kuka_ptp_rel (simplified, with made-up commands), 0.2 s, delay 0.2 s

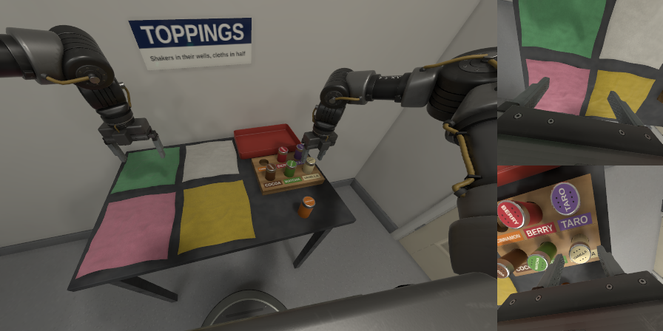R joints 110 36 -122 88 -71 17 -44, 576 -340 105, 0 1 -100, 7 -100 -1, 62. L joints 122 26 -124 89 -72 29 149, 574 267 205, 0 0 -100, 0 -100 0, 110. Torso joints 671. Base. Head -9 46. Camera 130 -12 568, 69 -10 -72, -15 -99 0

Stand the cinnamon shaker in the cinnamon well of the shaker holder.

R: PTP_REL {A1 3.12, A2 1.44, A3 -0.82, A4 9.10, A5 1.22, A6 -0.52, A7 7.10}
L: PTP_REL {A1 0.09, A2 0.09, A3 0.01, A4 0.09, A5 -0.03, A6 0.01, A7 0.00}
